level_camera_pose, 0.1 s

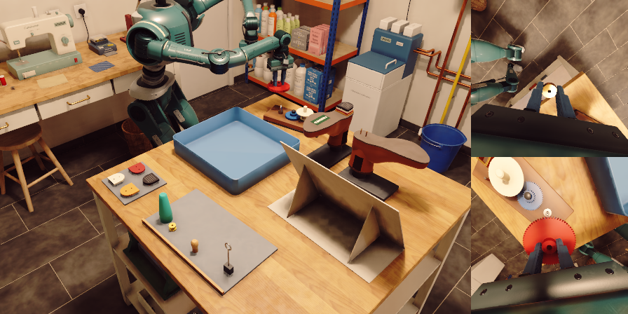R 195 821 1672, -1 100 0, -93 -1 -38, 27. L 73 831 1894, 0 100 0, 97 0 -23, 25. Base. Camera 985, 0 60 80, 100 0 0
R549705668499600500407499462027 L518708723500600500597500477025 B500500500

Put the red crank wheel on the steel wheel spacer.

R549705668499600500407499462000 L518708723500600500597500477000 B503498498
